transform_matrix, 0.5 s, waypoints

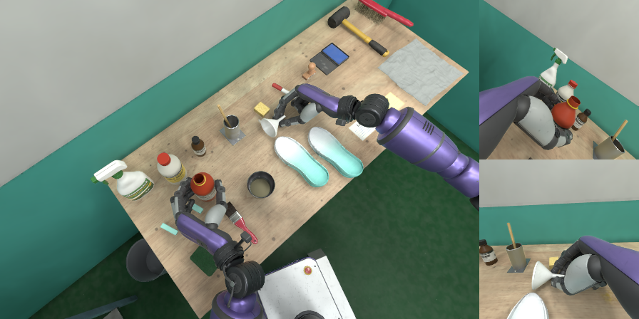R 903 -149 34, 7 64 -77, 99 6 14, 2, tips 25 68 218, 42 99 219, 11 94 219, -17 72 105, -38 70 96. L 737 234 104, 85 -35 -39, -38 -93 0, 72, tips 27 -31 218, 37 -129 219, 7 -129 219, -22 -127 213, -48 -127 191. Camera 467 182 996, 33 -11 -94, -36 -93 -2
right matrix: -0.130 0.989 0.070 0.903 0.768 0.056 0.638 -0.149 0.627 0.136 -0.767 0.034; gripper: 0.002; thumb: 0.025 0.068 0.218; index: 0.042 0.099 0.219; middle: 0.011 0.094 0.219; ring: -0.017 0.072 0.105; little: -0.038 0.070 0.096
left matrix: 0.362 -0.380 0.851 0.737 -0.148 -0.925 -0.350 0.234 0.920 0.000 -0.392 0.104; gripper: 0.072; thumb: 0.027 -0.031 0.218; index: 0.037 -0.129 0.219; middle: 0.007 -0.129 0.219; ring: -0.022 -0.127 0.213; little: -0.048 -0.127 0.191

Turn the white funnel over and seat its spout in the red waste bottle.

right matrix: -0.130 0.989 0.067 0.904 0.760 0.056 0.648 -0.152 0.637 0.135 -0.759 0.031; gripper: 0.007; thumb: 0.025 0.065 0.218; index: 0.042 0.103 0.220; middle: 0.011 0.097 0.219; ring: -0.018 0.073 0.104; little: -0.037 0.070 0.096
left matrix: 0.365 -0.380 0.850 0.737 -0.149 -0.925 -0.350 0.234 0.919 0.001 -0.394 0.103; gripper: 0.057; thumb: 0.026 -0.040 0.217; index: 0.037 -0.124 0.219; middle: 0.007 -0.127 0.219; ring: -0.021 -0.125 0.213
